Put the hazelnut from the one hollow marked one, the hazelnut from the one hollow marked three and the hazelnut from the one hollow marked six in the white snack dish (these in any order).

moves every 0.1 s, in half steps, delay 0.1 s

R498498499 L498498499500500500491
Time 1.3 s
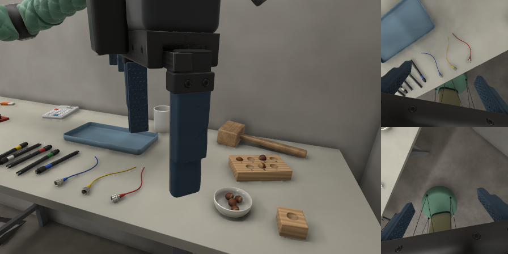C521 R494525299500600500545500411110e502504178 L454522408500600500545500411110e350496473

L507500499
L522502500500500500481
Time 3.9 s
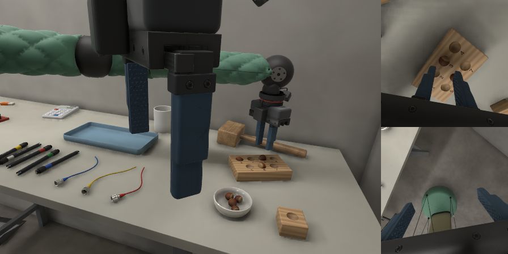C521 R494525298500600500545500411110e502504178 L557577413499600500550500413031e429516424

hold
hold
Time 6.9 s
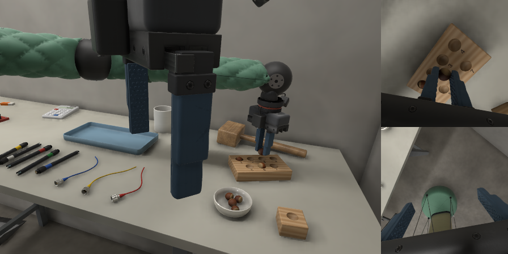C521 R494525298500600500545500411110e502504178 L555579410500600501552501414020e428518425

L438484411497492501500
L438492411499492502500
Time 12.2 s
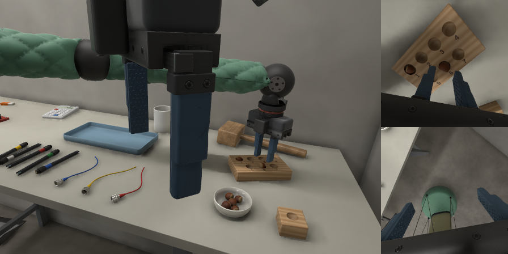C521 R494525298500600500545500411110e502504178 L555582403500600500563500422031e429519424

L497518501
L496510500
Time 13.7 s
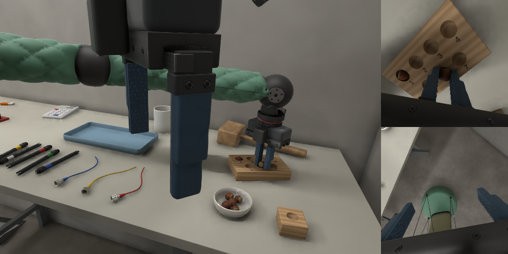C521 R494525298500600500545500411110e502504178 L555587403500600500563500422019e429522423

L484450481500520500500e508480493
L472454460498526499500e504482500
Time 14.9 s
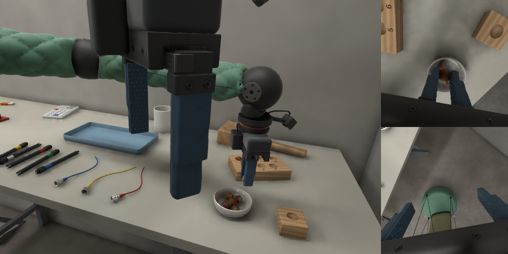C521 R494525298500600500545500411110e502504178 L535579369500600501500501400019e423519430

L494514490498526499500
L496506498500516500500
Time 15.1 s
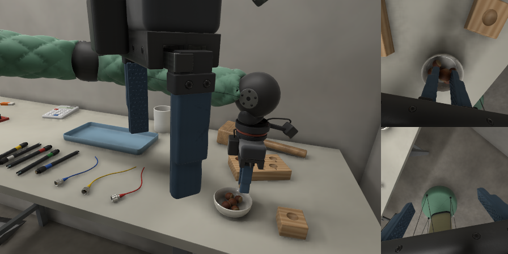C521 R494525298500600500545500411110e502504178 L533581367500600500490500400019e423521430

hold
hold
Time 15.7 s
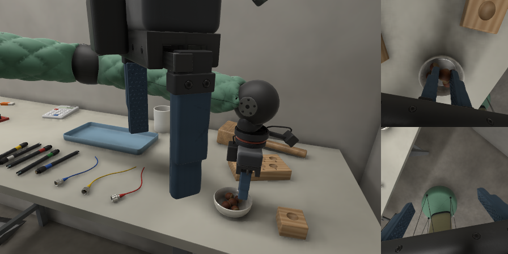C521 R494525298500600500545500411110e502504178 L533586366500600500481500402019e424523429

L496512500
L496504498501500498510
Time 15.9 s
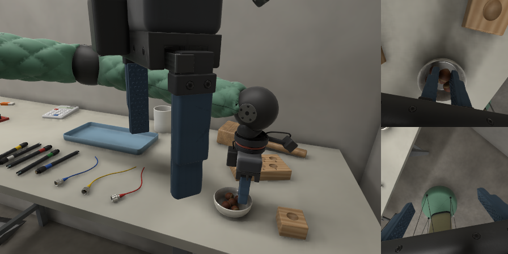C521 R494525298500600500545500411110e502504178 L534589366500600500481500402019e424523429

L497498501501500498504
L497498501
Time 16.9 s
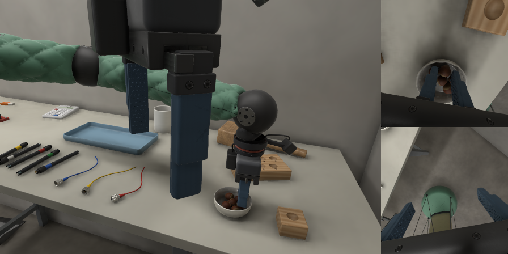C521 R494525298500600500545500411110e502504178 L533589366500600501481501402023e423523429

L502454534500514500507
L505456560500522500500
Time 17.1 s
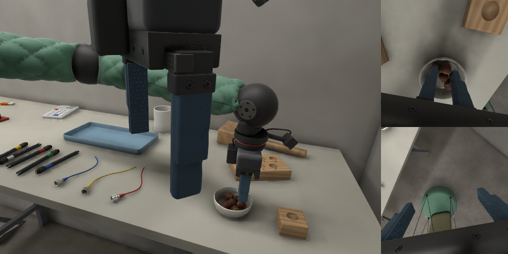C521 R494525298500600500545500411110e502504178 L534586367500600500479500402023e423522430

L506464576500528500500
L508474586500532500500e493486510
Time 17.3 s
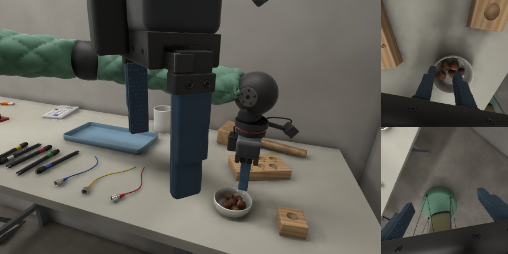C521 R494525298500600500545500411110e502504178 L535581373500600500471500404030e422519432

L510480587500534500500e497488505
L509484588500534500500e498494504
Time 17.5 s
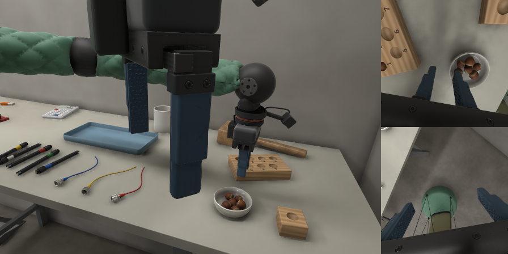C521 R494525299500600500545500411110e502504178 L536578383500600500460500408030e419517435

L509488588500536500500
L509496584500536500500
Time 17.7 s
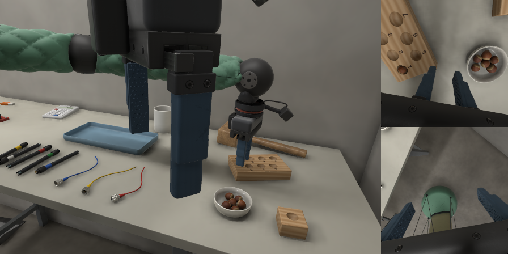C521 R494525298500600500545500411110e502504178 L537577390500600500451500413030e418515437

L507504574501534498500
L505508560501534498500
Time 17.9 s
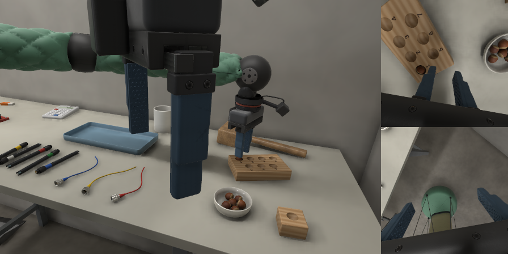C521 R494525298500600500545500411110e502504178 L538576401500600500437500423030e416515438

L503512546500532500500
L500514527500528500500
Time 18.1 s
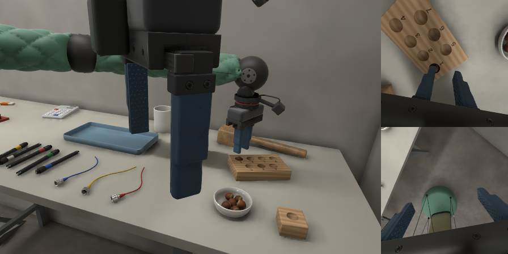C521 R494525299500600500545500411110e502504178 L539578409500600500427500432030e415516439

L500512513501526498500
L497506505501516498500
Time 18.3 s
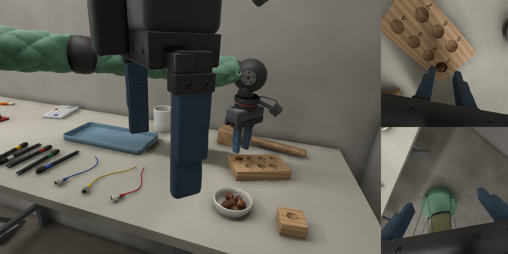C521 R494525299500600500545500411110e502504178 L540579411500600500422499438030e415517439

Le515500487
hold
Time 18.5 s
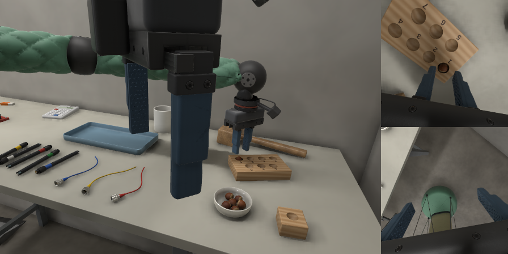C521 R494525298500600500545500411110e502504178 L540581412500600500416500446030e415517439

hold
L502506505
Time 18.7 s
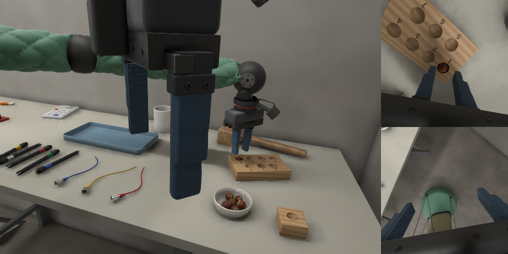C521 R494525298500600500545500411110e502504178 L540581412500600500416500446030e415516439

L504518511
L501522507
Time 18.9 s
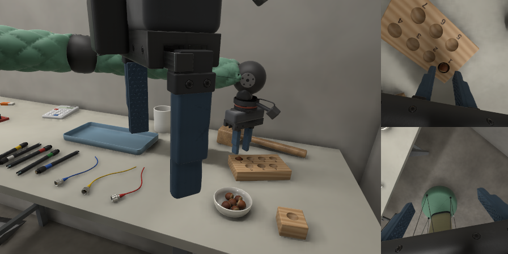C521 R494525298500600500545500411110e502504178 L540581413500600500416500446030e415516439

L499520502
L497516501
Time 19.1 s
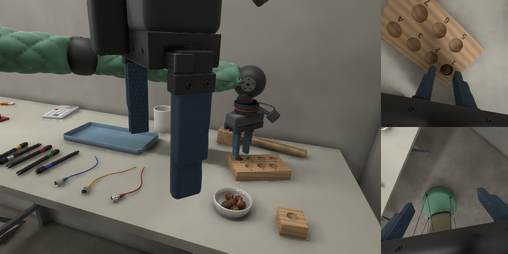C521 R494525298500600500545500411110e502504178 L541584414500600500416500446030e415518439

L496510500
L496504500
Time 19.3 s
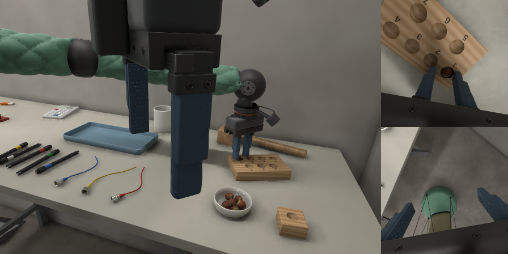C521 R494525298500600500545500411110e502504178 L541587414500600500416500446030e416519438

hold
L497498501500500500481
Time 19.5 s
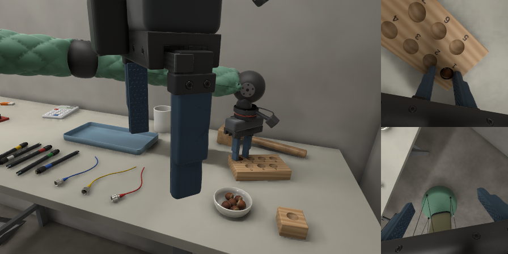C521 R494525298500600500545500411110e502504178 L541587414500600500416500446030e415520438

hold
hold
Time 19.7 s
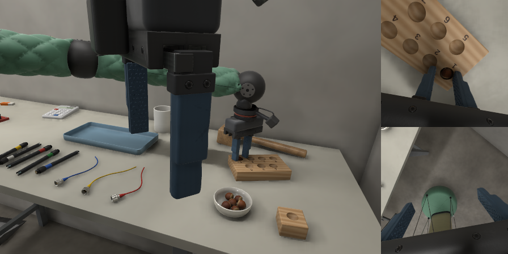C521 R494525298500600500545500411110e502504178 L541587414500600500416500446031e416520438

hold
hold
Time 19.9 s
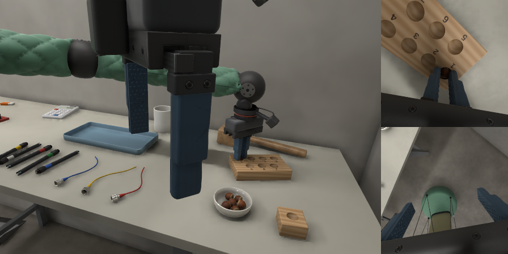C521 R494525298500600500545500411110e502504178 L541587414500600500416500446015e416520438

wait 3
L497482501
L495466496
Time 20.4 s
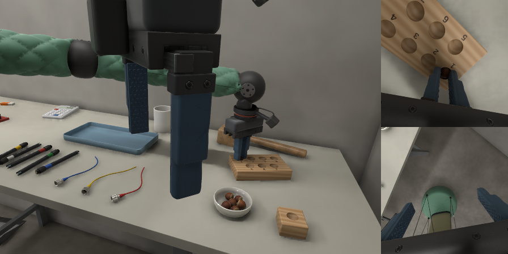C521 R494525298500600500545500411110e502504178 L541587414500600500416500446015e416520438

L489452477500508500500
L480448455500518500500
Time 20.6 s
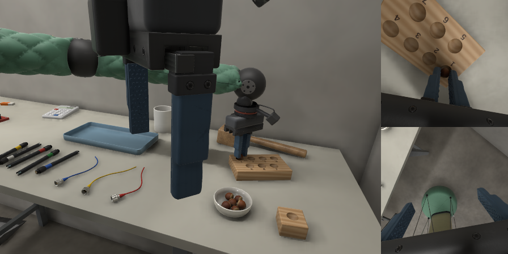C521 R494525299500600500545500411110e502504178 L541584414500600500416500446015e415518439

L472458429500524500500e511486492
L465474410500528500500
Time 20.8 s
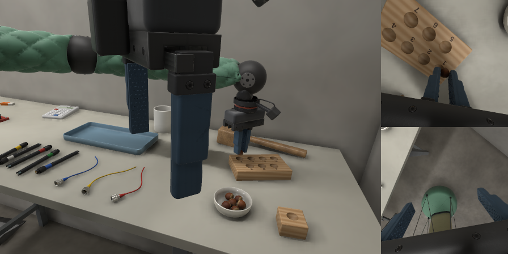C521 R494525298500600500545500411110e502504178 L539579409501600500413501451015e415516440

L462488402499530502500
L461498401499530502500
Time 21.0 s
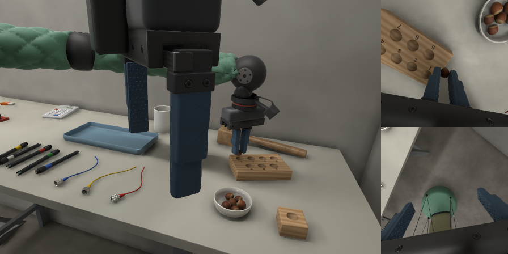C521 R494525298500600500545500411110e502504178 L535576399501600501408501461015e414514440

L462506404500530500500e517510484
L463512409500530500500
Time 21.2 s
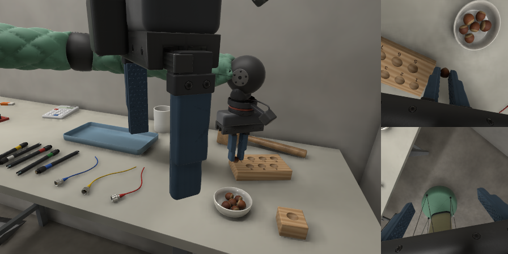C521 R494525298500600500545500411110e502504178 L531576388500600501404500472015e415515440

L471516426497528501500
L476522440497528501500
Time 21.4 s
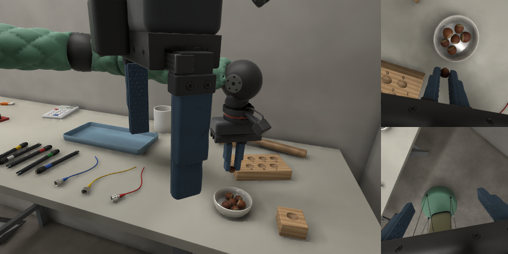C521 R494525298500600500545500411110e502504178 L528577378501600501402501483015e416515439

L485522466500524500500
L491518482500522500500
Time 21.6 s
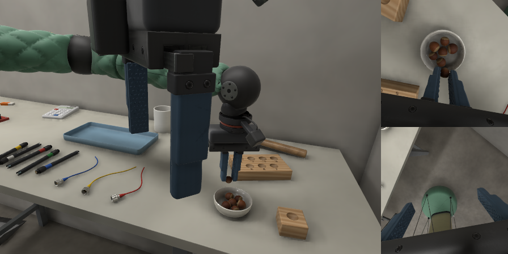C521 R494525298500600500545500411110e502504178 L525580371500600500400500493015e417517438

L495510493
L496502498500504500500
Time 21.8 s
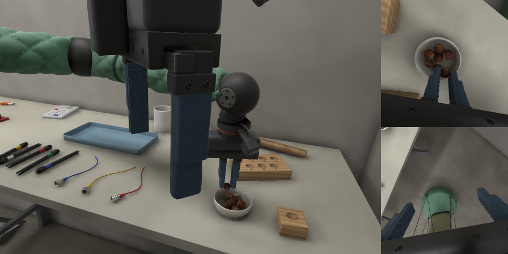C521 R494525298500600500545500411110e502504178 L524583369500600500400500502015e417518437

hold
hold
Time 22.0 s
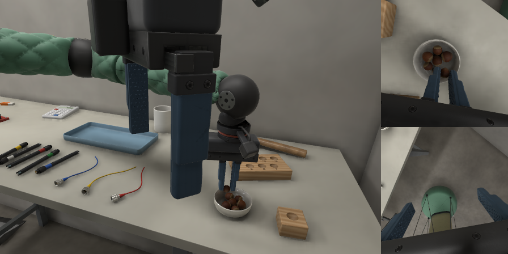C521 R494525298500600500545500411110e502504178 L524583369500600500400500503015e417519437

L498512504
L499526506
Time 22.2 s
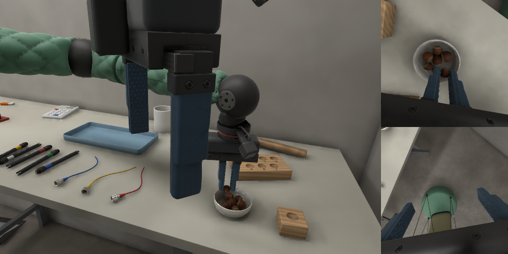C521 R494525298500600500545500411110e502504178 L524583369500600500400500504015e417519437

L500528504
L499518502
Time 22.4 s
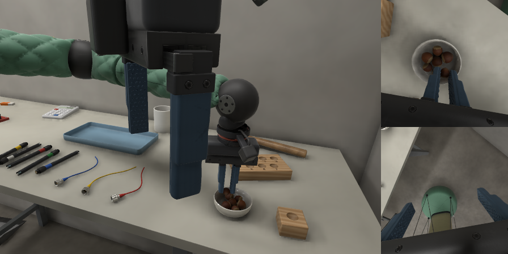C521 R494525298500600500545500411110e502504178 L524585369500600500400500504015e417520437

L497508501e510508489
L497500501500500500510e509500491
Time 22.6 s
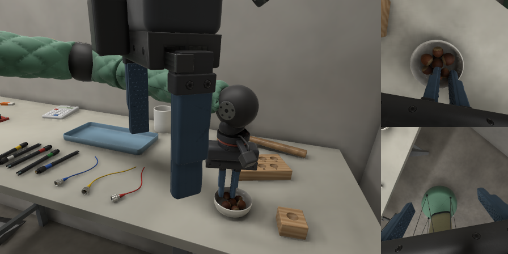C521 R494525298500600500545500411110e502504178 L525589369500600500400500504015e417522436

L497496501500500500504e506504492
hold
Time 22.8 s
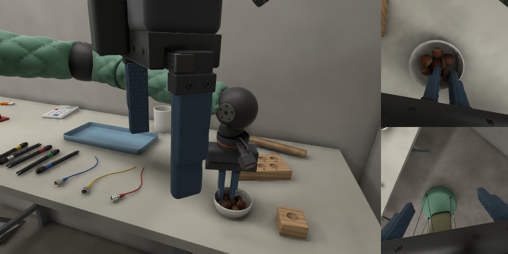C521 R494525298500600500545500411110e502504178 L525590369500600500400500504015e417521436

L497498501
hold
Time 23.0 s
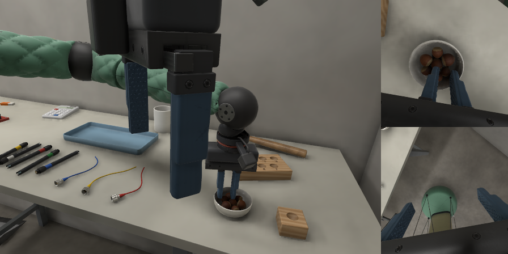C521 R494525298500600500545500411110e502504178 L525589369500600500400500504019e417521436

hold
hold
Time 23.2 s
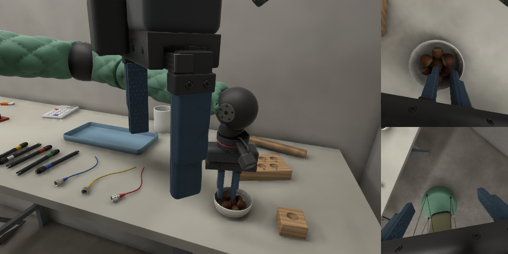C521 R494525298500600500545500411110e502504178 L525590370500600500400500504019e417521436

hold
hold
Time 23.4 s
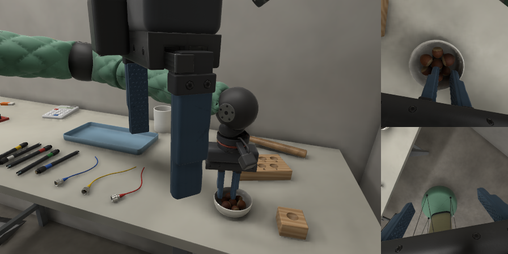C521 R494525298500600500545500411110e502504178 L525590370500600500400500504019e417521436

L497482501
L496466500
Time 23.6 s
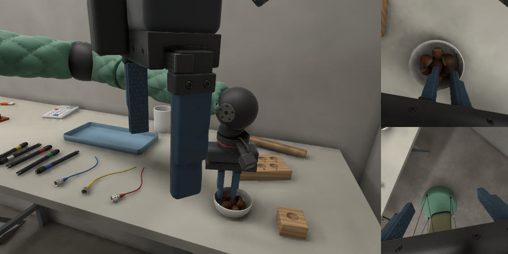C521 R494525298500600500545500411110e502504178 L525590369500600500400500504019e417521436

L493444501
L488426501500500500540
